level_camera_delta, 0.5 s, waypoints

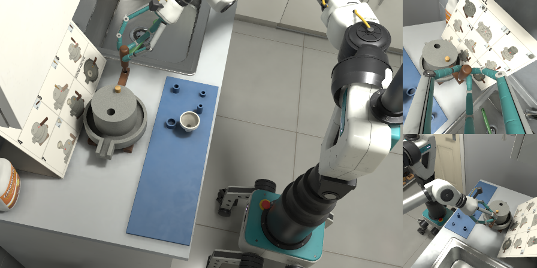R -105 931 768, -66 70 -29, -33 7 94, 19, tips 0 -31 203, 10 1 199, -8 3 199. Base. Camera 1932, 10 87 48, 99 -11 0

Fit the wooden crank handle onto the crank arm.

R500507500500500500485t500518497i497489497m503486496 B500500500
